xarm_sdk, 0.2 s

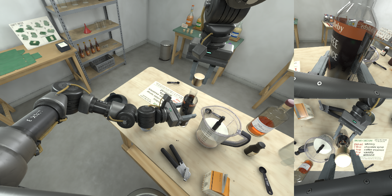R 483 -141 409, -1 0 -100, 39 92 -1, 34. L 487 -158 218, 36 -92 -17, -93 -37 0, 56. Base. Head 5 49. Camera 129 6 692, 66 6 -75, 9 -100 0
right.set_servo_cartesian([483.0, -141.0, 409.0, -179.7, -0.2, 156.9])
right.set_gripper_position(263)
left.set_servo_cartesian([487.2, -157.5, 217.6, 179.0, -80.0, -67.5])
left.set_gripper_position(429)
base.move(0.0, 0.0, 0.0)
head.move(4.9, 48.6)

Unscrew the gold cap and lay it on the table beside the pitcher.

right.set_servo_cartesian([482.3, -140.8, 409.3, -179.7, -0.2, 156.9])
right.set_gripper_position(206)
left.set_servo_cartesian([486.5, -157.2, 218.9, 179.1, -80.1, -67.7])
left.set_gripper_position(369)
